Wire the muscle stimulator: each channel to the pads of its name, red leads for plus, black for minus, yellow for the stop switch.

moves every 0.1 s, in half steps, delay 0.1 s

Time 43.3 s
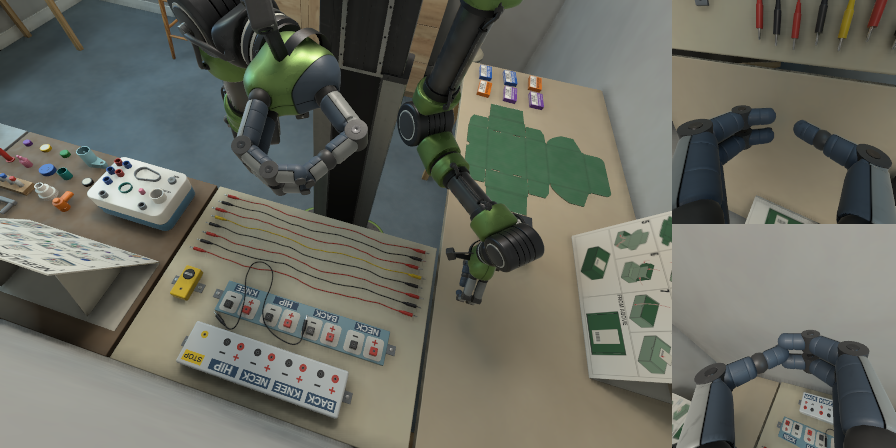C558 R494551290515525404402519490000t500495627i512503630m488504630e461615384 L587681314491595470528531591018t500518630i512484630m488483631e557619396

hold
Rt500500501
hold
Rt500498502i500504503m500504503
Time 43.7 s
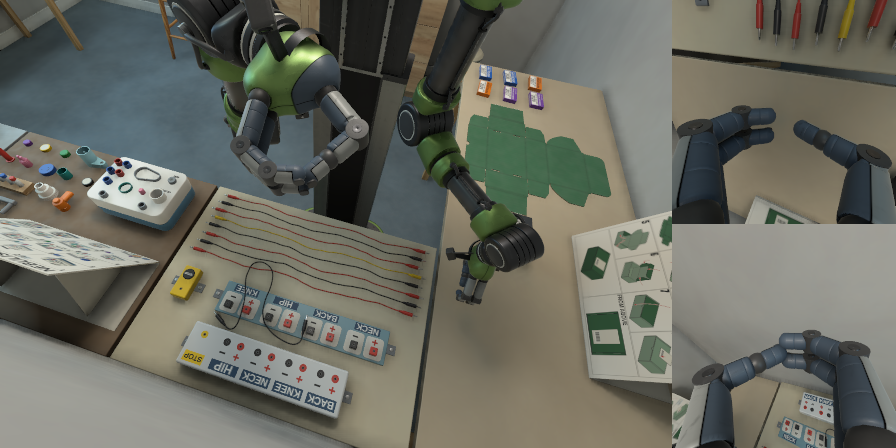C558 R494551290515525404402519490000t500494627i512504631m488504630e461615384 L587681314491595470528531591018t500518630i512484630m488483631e557619396

Rt500478516i500522515m500521515
Rt500452521i500542520m500542520
Rt500439515i500557514m500551516
Rt500449503i500548503m500550503
Ri500530497m500533497
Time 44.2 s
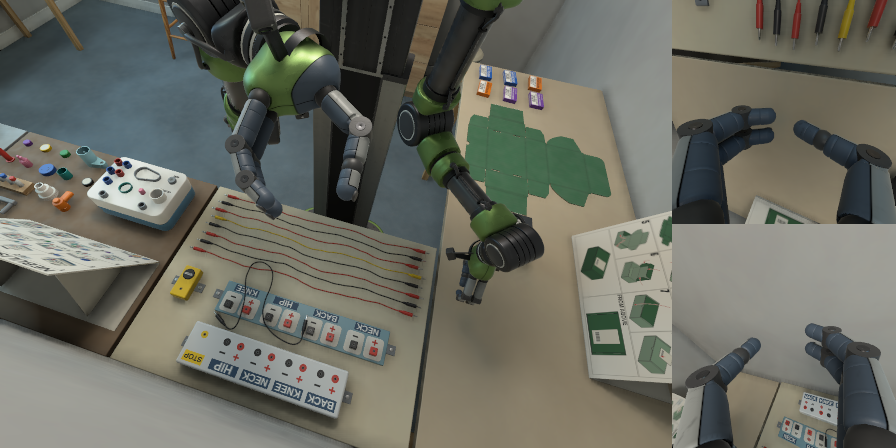C558 R494551290515525404402519490050t500465647i512532648m488531648e461615384 L587681314491595470528531591018t500518630i512484630m488483631e557619396

Ri500516496m500518495
hold
Rt500501500i500502499m500501499
R494506506501502502500t500510500i500491499m500491499
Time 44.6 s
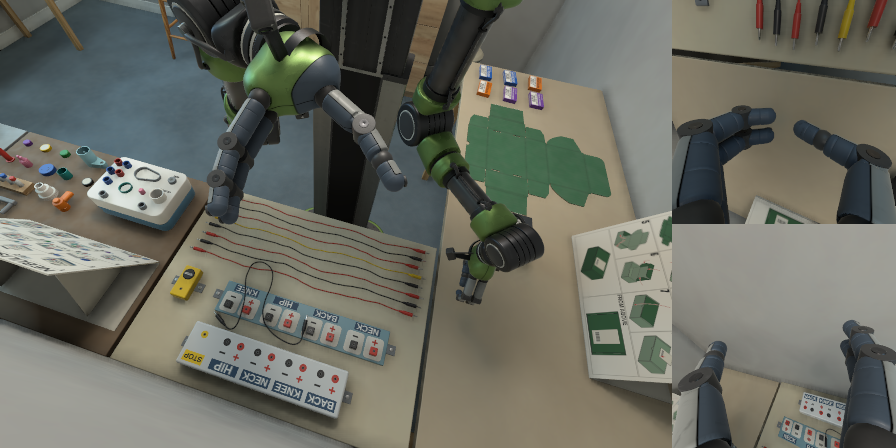C558 R494551290515525404402519490126t500425646i512573647m488572647e461615384 L587681314491595470528531591018t500518630i512484630m488483631e557619396

R488520510504502502500t500512500i500489500m500489500
R476544518510504505500t500511499i500490499m500490499
R463568523516506507500t500510499i500490499m500490499
R453586530520508509500t500511500i500489500m500489500
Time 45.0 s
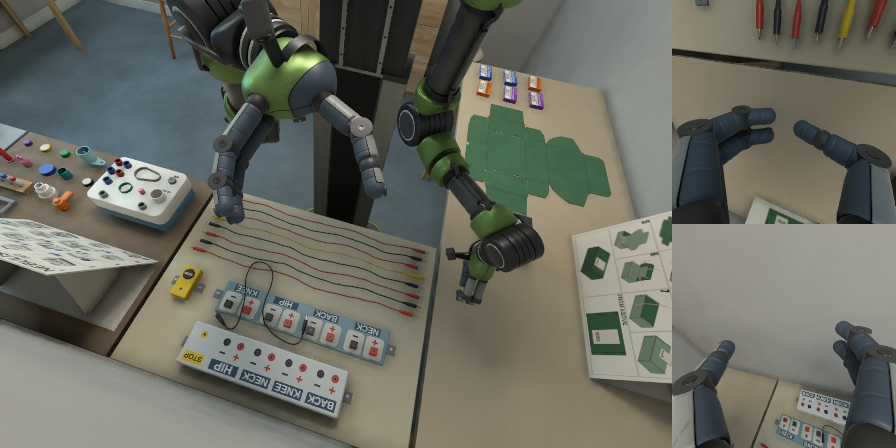C558 R492555291514527405402518491109t500436646i512562647m488562647e460616387 L587681314491595470527531591018t500518630i512484630m488483631e557619396

R447596533524508511500t500512500i500489500m500488500
R444598535525508510500t500512500i500488500m500488500
R445600532527510509500t500512500i500489500m500488500
R445600532529510508500t500512500i500488500m500488500
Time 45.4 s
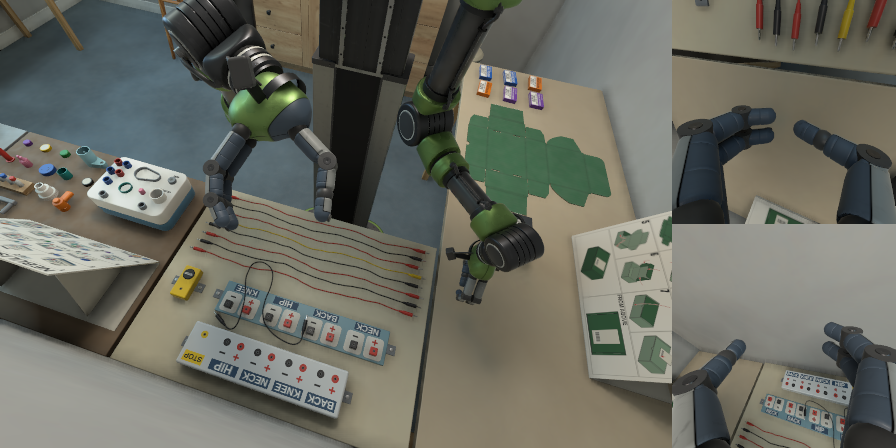C558 R484571296508540409401513497083t500450645i512550647m488549647e457619399 L587681314491595470528531591018t500518630i512484630m488483631e557619396

R445600532530510510500t500512500i500488500m500488500
R446600534529510508500t500512500i500488500m500488500
R446602534530510507500t500512500i500488500m500488500
R446602534530510507500t500512500i500488500m500488500
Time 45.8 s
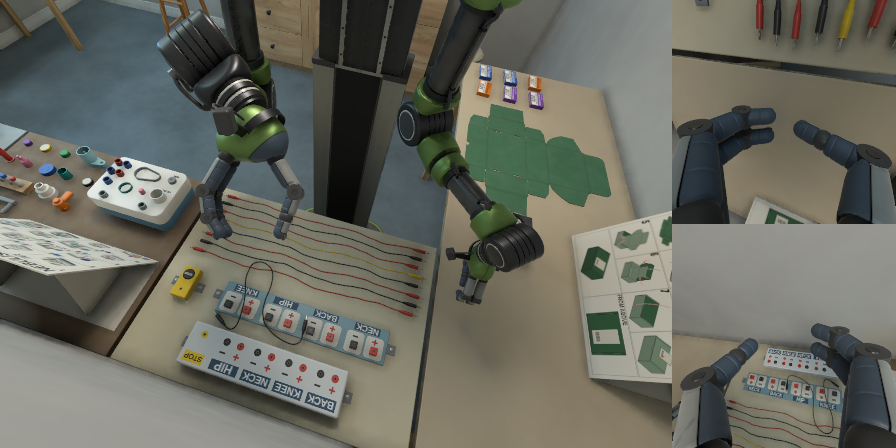C558 R474588301500555416400508505055t500464646i512536647m488535647e456620410 L587681314491595470528531591018t500518630i512484630m488483631e557619396

R446600534532510506500t500503500i500498500m500498500
R447600533531510504500t500501500i500499500m500499500
R450602534533510503500t500501500i500499500m500499500
R457604534532508501500t500506499i500495499m500495499
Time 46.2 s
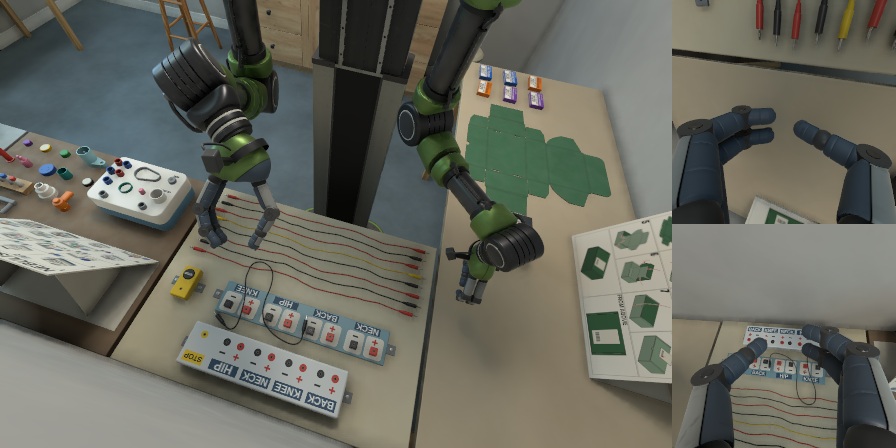C558 R465607307494569428401503512039t500472646i512528647m488528647e456620418 L587681314491595470528531591018t500518630i512484630m488483631e557619396

R463608535533506500500t500504500i500495500m500495500
R469612534535504499500t500503499i500497499m500498499
R474614533535504499500t500500501i500499500m500500501
R475614532535502499500i500499500m500499500
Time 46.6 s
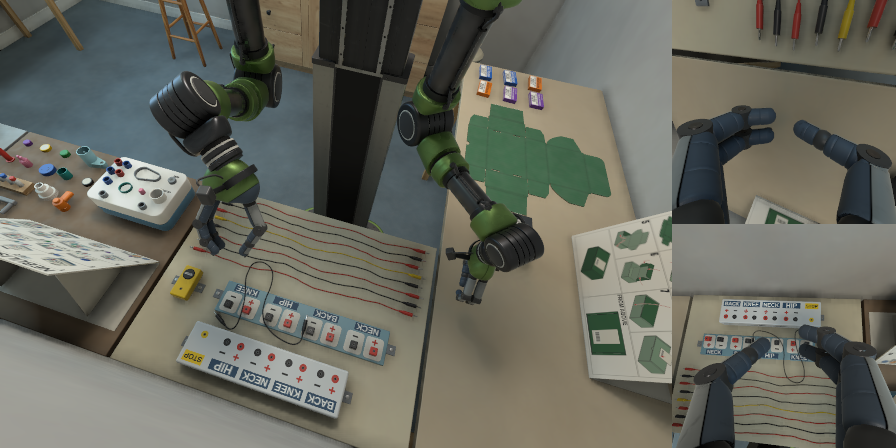C558 R458626313491582443401501516030t500476645i512524646m488523646e457620423 L587681314491595470528531591018t500518630i512484630m488483631e557619396

R476614534536502497500t500499500
R476614534536502497500m500499500
R476614534536504494500
R476614534536504494500
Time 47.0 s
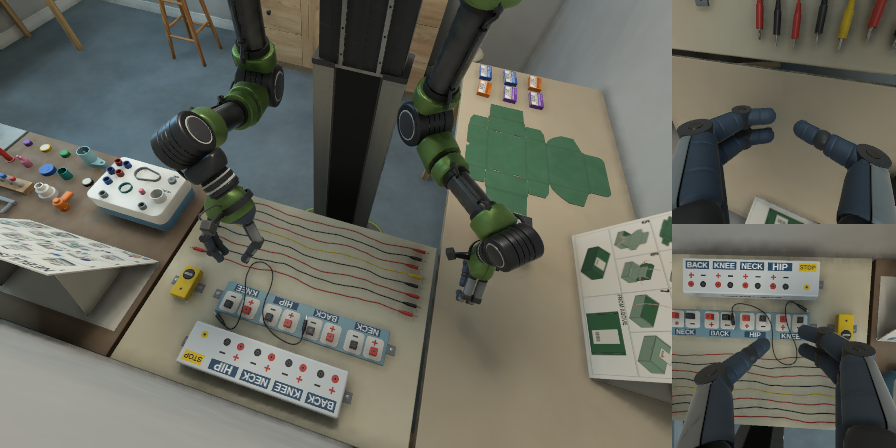C558 R454646319492592462401499517030t500476645i512523646m488523647e458619424 L587681314491595470528531591018t500518630i512484630m488483631e557619396

R478614533538504493500
R479614530538504493500
R482612528537504491500
R486596523531502493500
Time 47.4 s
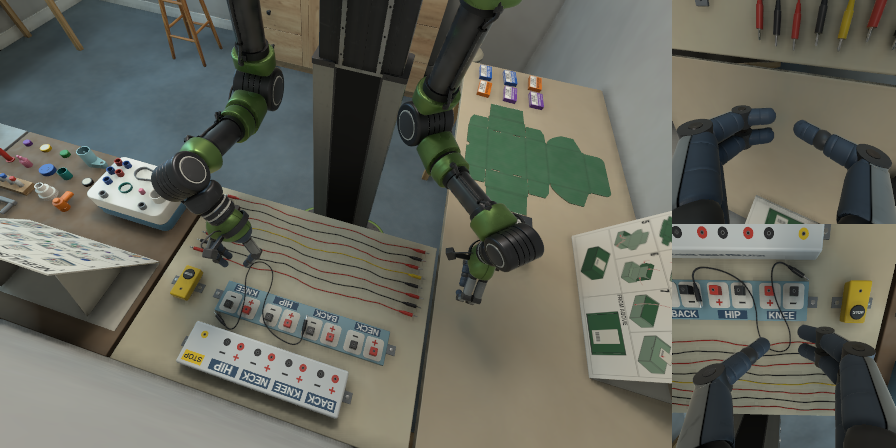C558 R450666324496598483402499519031t500476645i512523646m488523647e457620420 L587681314491595470528531591018t500518630i512484630m488483631e557619396

R491572520525502494500
R496542512
R498520508508500497500
R499506503502500499500
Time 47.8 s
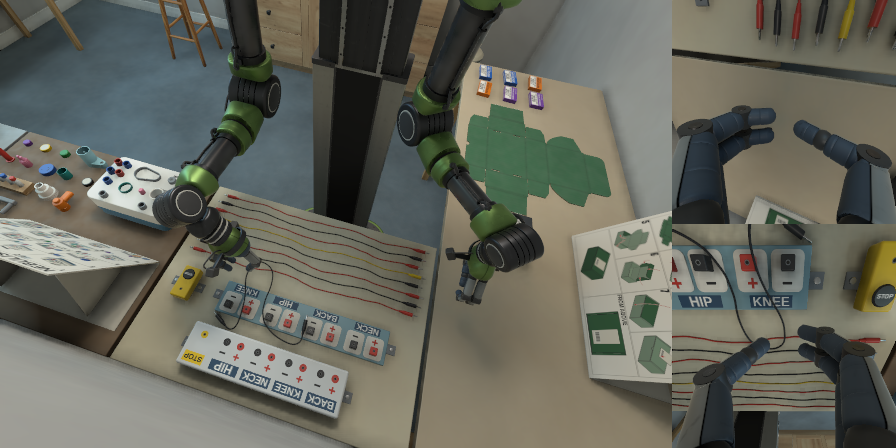C558 R448680328500600499402500520031t500476645i512523646m488523647e456620415 L587681314491595470528531591018t500518630i512484630m488483631e557619396

hold
hold
hold
R500524504500496500500t500501500i500499500m500498500
R501550506500490500500t500504500i500496500m500495500
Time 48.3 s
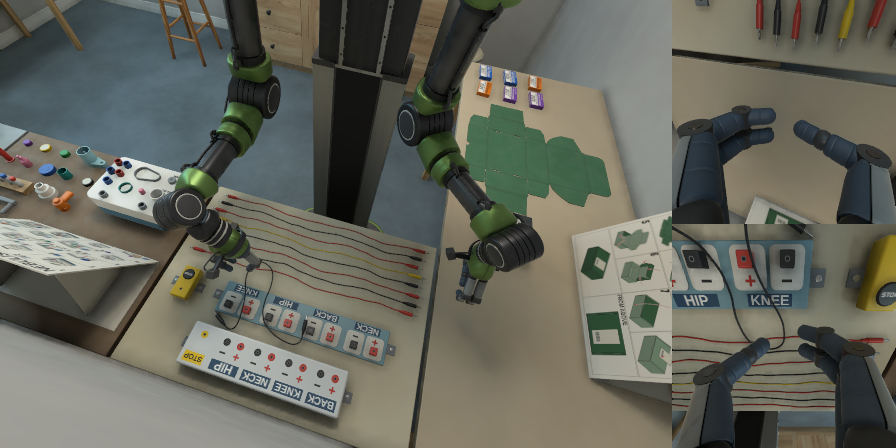C558 R448681328500600500402500520031t500476645i512523646m488523647e456620414 L587681314491595470528531591018t500518630i512484630m488483631e557619396

R501572509500486500500
R501574509500486500500t500504500i500496500
R500562507i500498500
R501544506t500506498i500495498m500495498
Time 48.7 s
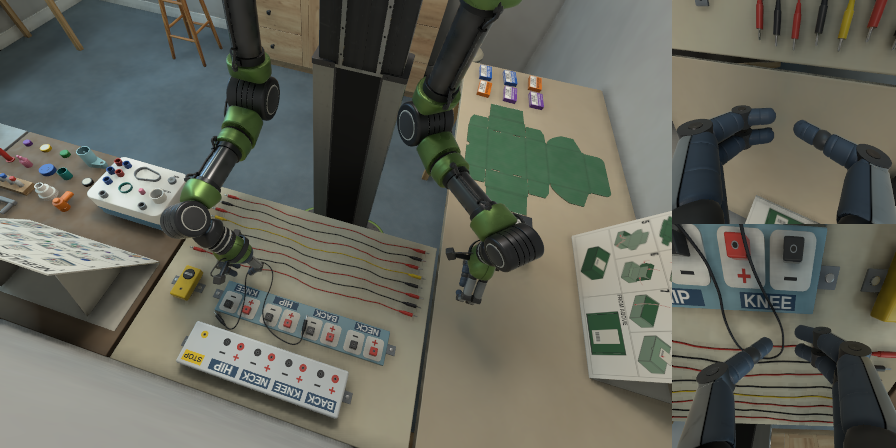C558 R448691329500600500401500514023t500479645i512520646m488519647e455620412 L587681314491595470528531591018t500518630i512484630m488483631e557619396

R499524503498498501500t500501500i500499500m500498500
R501512502t500505499i500496499m500495499
Rt500499501i500501501m500500501
Rt500498501m500502501
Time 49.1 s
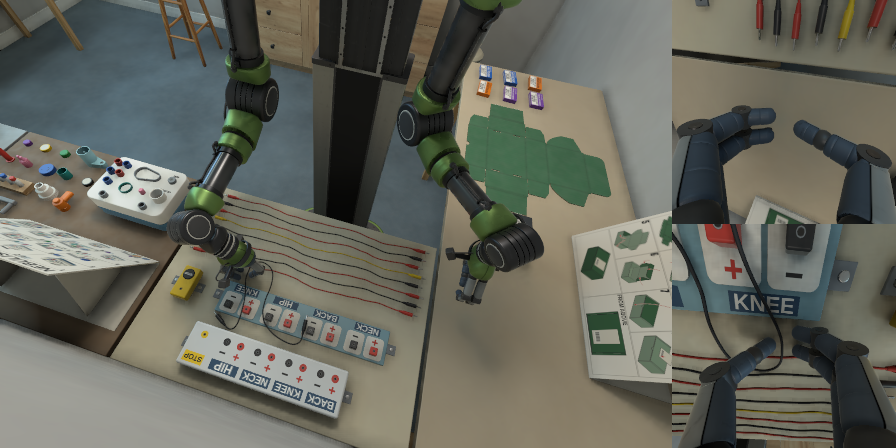C558 R448698329500600500401500512017t500483644i512517646m488516646e455620411 L587681314491595470528531591018t500518630i512484630m488483631e557619396

Rm500504501
Rt500503501i500496501m500496501
hold
hold
Rt500505500i500494500m500494500
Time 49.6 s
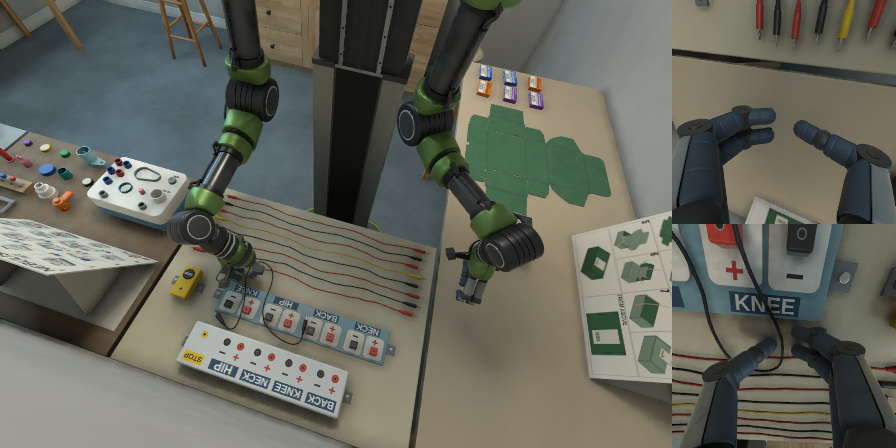C558 R448697329500600500401500512013t500484645i512515647m488514647e455620411 L587681314491595470528531591018t500518630i512484630m488483631e557619396

Rt500505500i500494500m500494500
Rt500505500i500494500m500494500
Rt500505500i500494500m500494500
Rt500505500i500494500m500494500
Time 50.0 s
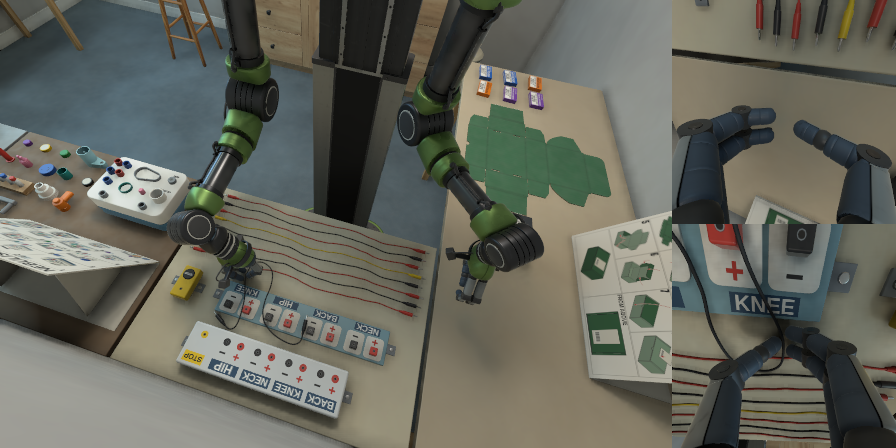C558 R448697329500600500401500512002t500489646i512509647m488508647e455620411 L587681314491595470528531591018t500518630i512484630m488483631e557619396

Rt500506500i500494500m500494500
Rt500506499i500493499m500494499
Rt500507499
Rt500506497i500494497m500494497
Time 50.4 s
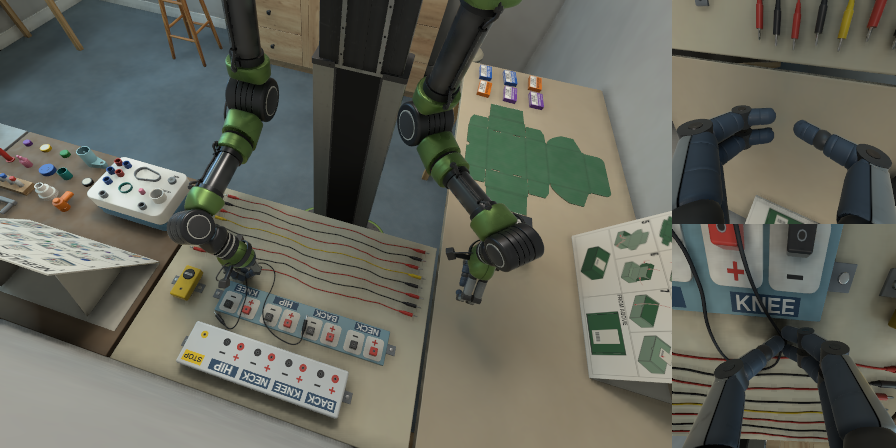C558 R448697329500600500401500511000t500492647i512505648m488504648e455620411 L587681314491595470528531591018t500518630i512484630m488483631e557619396

Rt500511495i500491496m500491496
Rt500516492i500487494m500487494
R498500504i500487494m500487494
R498492504
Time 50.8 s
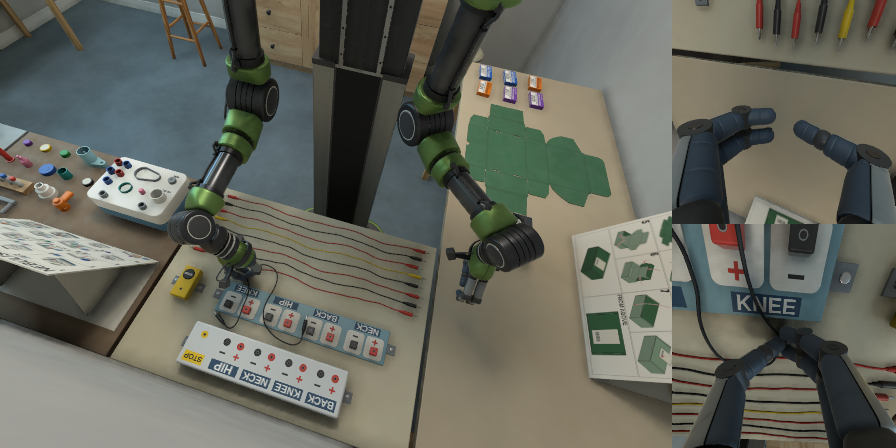C558 R448697329500600500401500511000t500493646i512504647m488503647e455620411 L587681314491595470527531591018t500518630i512484630m488483631e557619396

R498476504
R499458503
R501454502
hold
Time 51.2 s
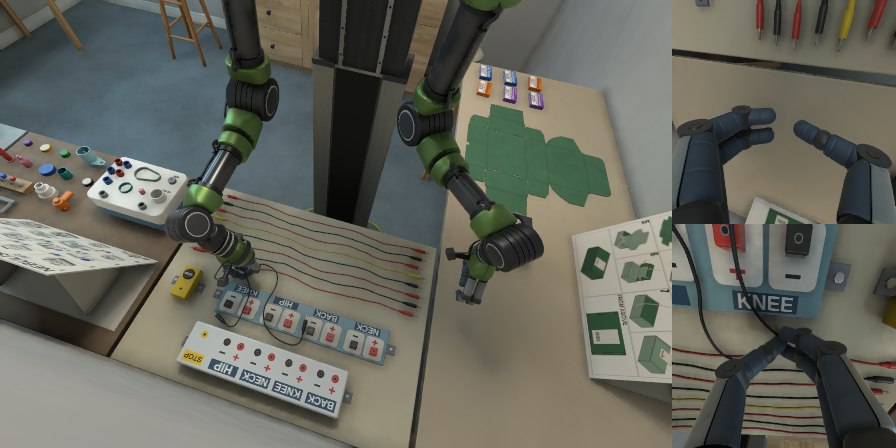C558 R448695329500600500401500512000t500493646i512503647m488502647e455620412 L587681314491595470528531591018t500518630i512484630m488483631e557619396

R501486502
hold
hold
hold
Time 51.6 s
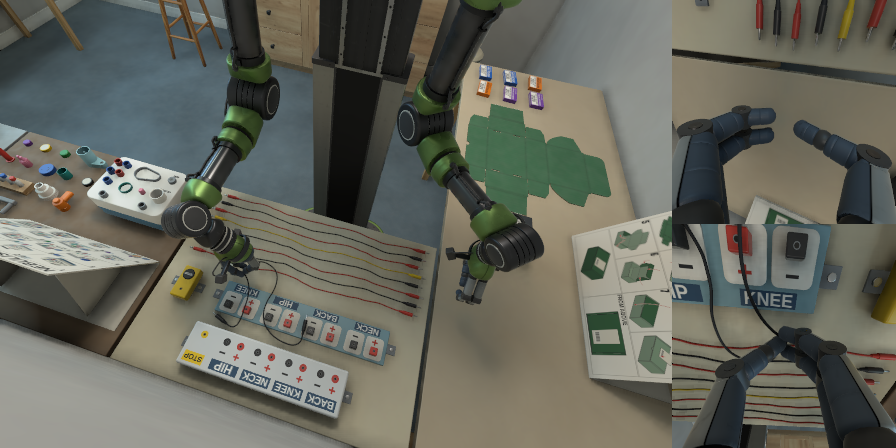C558 R448690329500600500401500512000t500494646i512503647m488502647e455620413 L587681314491595470528531591018t500518630i512484630m488483631e557619396

hold
R502490499
R503480493
R504460483
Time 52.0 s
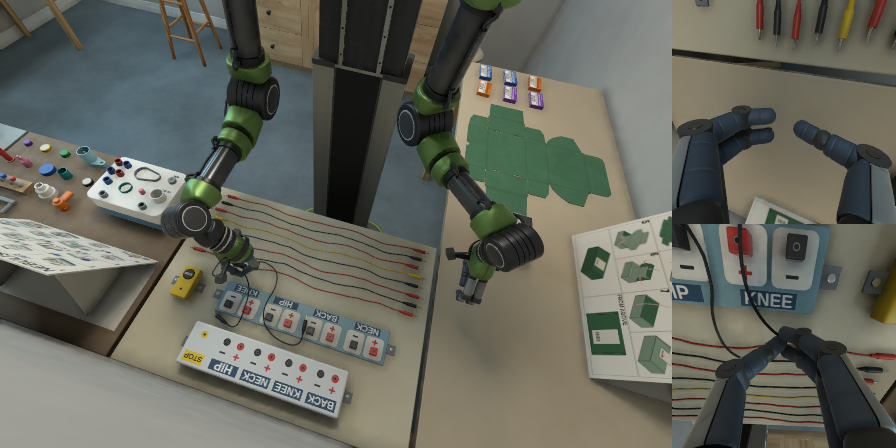C558 R448690329500600500401500512000t500494646i512503647m488502647e455620413 L587681314491595470528531591018t500518630i512484630m488483631e557619396

R505444473
R505428466
R507418462500498504500
R510418463500496512500
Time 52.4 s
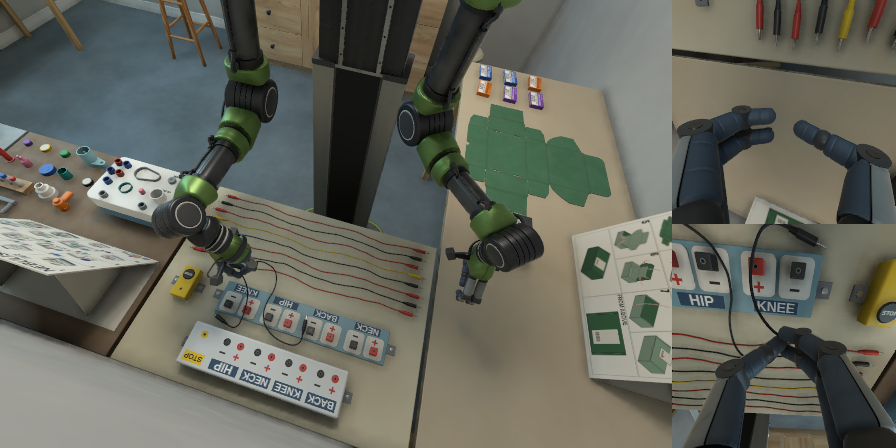C558 R449680324500600500401500512000t500494646i512503647m488502647e455620410 L587681314491595470528531591018t500518630i512484630m488483631e557619396

R512422466500494519500
R515432472499492529500
R518436477499488536500
R521440477499486540500
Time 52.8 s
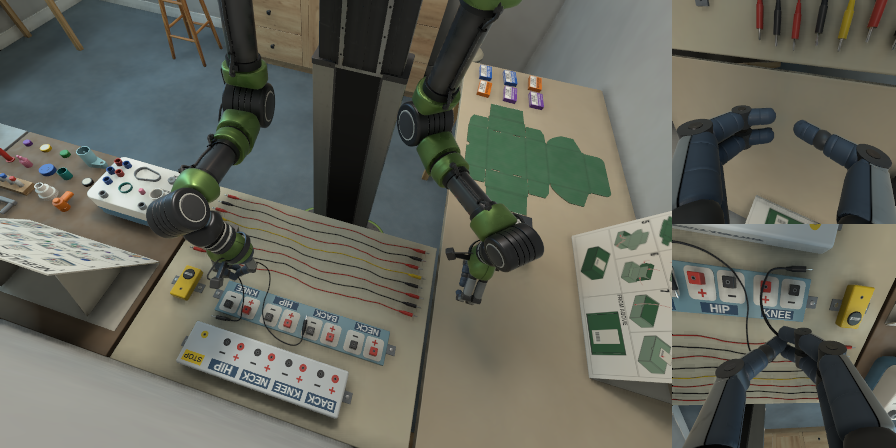C558 R451667318487599500401487508000t500494646i512503647m488502647e454620405 L587681314491595470528531591018t500518630i512484630m488483631e557619396

R522442479499486543500
R522444479499486543500
R521442480500486545500
R521442480500486545500
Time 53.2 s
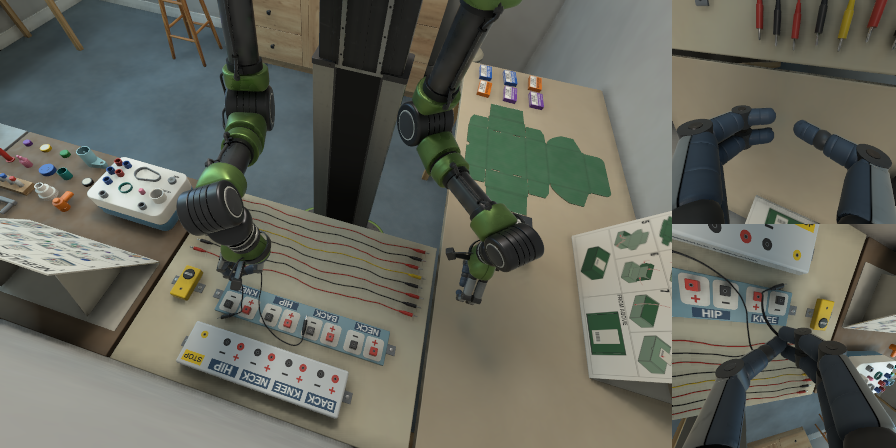C558 R453658315466594497406466500000t500494646i512503647m488502647e456619400 L587681314491595470528531591018t500518630i512484630m488483631e557619396

R521442480499486543500
R524444482498484542500
R529446482497480537500
R531456485496480528500
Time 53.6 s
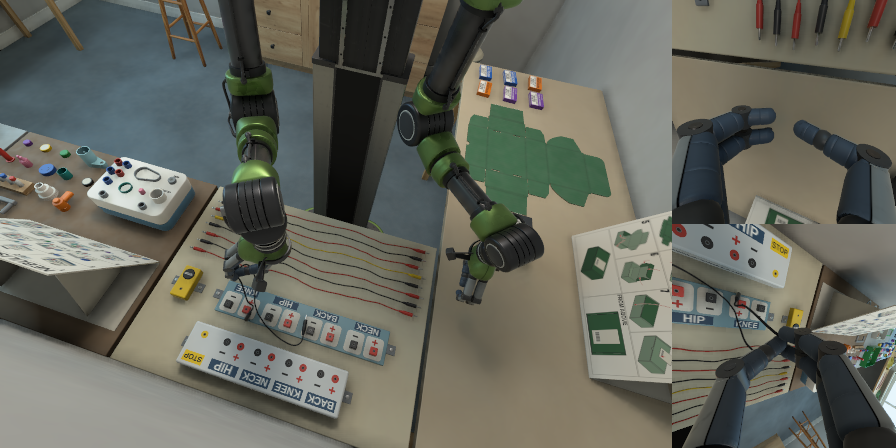C558 R457647310441580492420440492000t500494646i512503647m488502647e459618394 L587681314491595470528531591018t500518630i512484630m488483631e557619396

R522472491498486515500
hold
R503496501
R499500503500498500500
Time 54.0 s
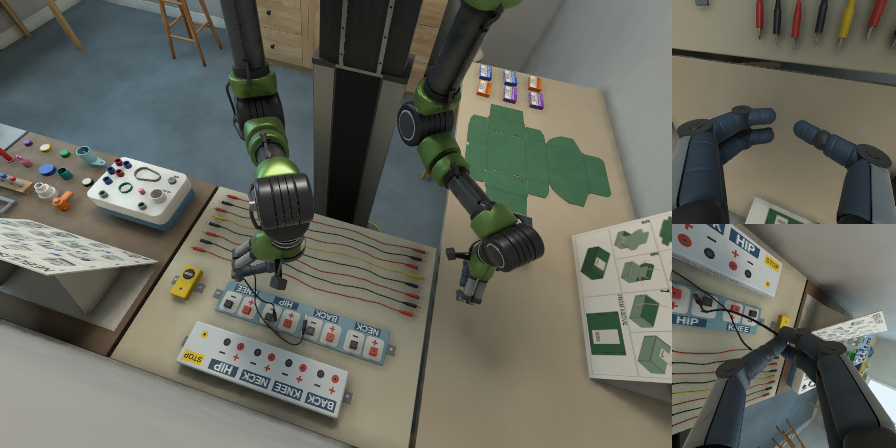C558 R460642308434574487427433487000t500494646i512503647m488502647e462617392 L587681314491595470527531591018t500518630i512484630m488483631e557619396

R499500503
hold
hold
hold
